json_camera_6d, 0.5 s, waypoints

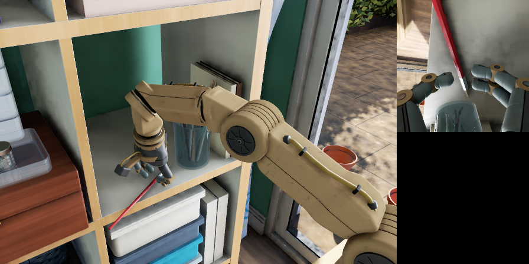R -100 103 777, -3 70 72, -80 -44 40, 19, tips 0 -17 108, 10 16 109, -10 16 109. Camera 514, 3 -85 -53
{"arm": {"position": [-0.100, 0.103, 0.777], "rotation": [-0.596, 0.562, -0.573, -0.802, -0.443, 0.400], "gripper": 0.019, "thumb": [0.000, -0.017, 0.108], "index": [0.010, 0.016, 0.109], "middle": [-0.010, 0.016, 0.109]}}

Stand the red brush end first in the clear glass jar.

{"arm": {"position": [-0.101, 0.112, 0.785], "rotation": [-0.425, 0.514, -0.745, -0.901, -0.318, 0.295], "gripper": 0.019, "thumb": [0.000, -0.017, 0.108], "index": [0.010, 0.016, 0.109], "middle": [-0.010, 0.016, 0.109]}}
